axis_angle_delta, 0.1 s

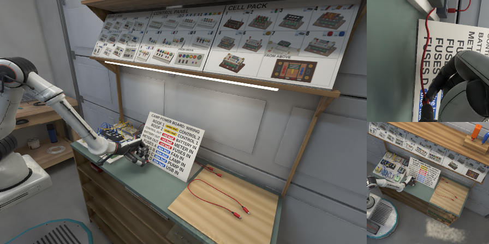R 566 -395 45, 39 -70 -60, 88 47 4, 0, tips 24 51 154, 26 79 156, 9 63 90, -14 58 81, -31 58 73. Base. Camera 2 -977 662, 77 49 -40, 56 -83 6

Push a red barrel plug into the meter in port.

position: 0.0 0.2 4.2; rotation: -0.06 -0.68 0.73 8.2; gripper: 0.0; thumb: 0.2 1.0 -0.5; index: 0.1 -0.8 -0.4; middle: 0.0 0.2 -0.2; ring: 0.0 0.2 -0.1; little: 0.0 0.1 -0.1
base: 0.0 0.0 0.0
